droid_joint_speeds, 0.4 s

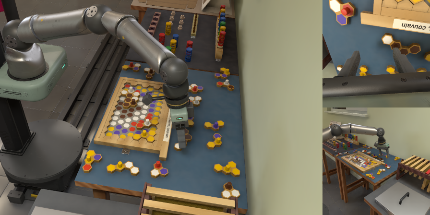R joints 5 65 -58 49 53 71 124, 711 -330 72, 20 -15 -97, -16 97 -19, 65. Torso joints 348. Base. Camera 700 -995 779, -7 74 -67, 99 14 6

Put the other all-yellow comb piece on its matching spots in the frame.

[0.36, 0.12, 0.62, -0.16, 0.99, -1.09, -0.25, 0.41, 0.001, 0.000, 0.000, 0.000]
